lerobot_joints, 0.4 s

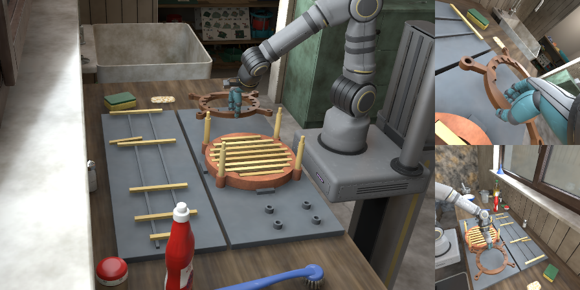R joints -17 -1 -28 131 -40 51 105, 358 -140 99, 0 12 -99, 0 -99 -12, 17, tips 14 26 104, 20 57 105, 6 55 106. Torso joints 538. Base. Camera 793 1138 779, -25 -82 -51, -97 25 6
{"j1.pos": -16.7, "j2.pos": -0.9, "j3.pos": -28.0, "j4.pos": 130.8, "j5.pos": -40.1, "j6.pos": 50.8, "j7.pos": 104.8, "grip.pos": 21, "thumb_x.pos": 14.0, "thumb_y.pos": 26.3, "thumb_z.pos": 104.1, "index_x.pos": 20.0, "index_y.pos": 56.6, "index_z.pos": 105.4, "middle_x.pos": 5.7, "middle_y.pos": 55.5, "middle_z.pos": 105.5, "t1.pos": 538.4, "forward.pos": 0.0, "left.pos": 0.0, "turn_left.pos": 0.0}

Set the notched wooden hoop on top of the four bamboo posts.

{"j1.pos": -21.9, "j2.pos": -11.0, "j3.pos": -19.6, "j4.pos": 124.4, "j5.pos": -37.5, "j6.pos": 71.6, "j7.pos": 106.5, "grip.pos": 3, "thumb_x.pos": 16.4, "thumb_y.pos": 43.6, "thumb_z.pos": 98.3, "index_x.pos": 18.8, "index_y.pos": 46.9, "index_z.pos": 102.7, "middle_x.pos": 4.5, "middle_y.pos": 44.7, "middle_z.pos": 101.4, "t1.pos": 538.4, "forward.pos": -0.1, "left.pos": 0.0, "turn_left.pos": 0.0}
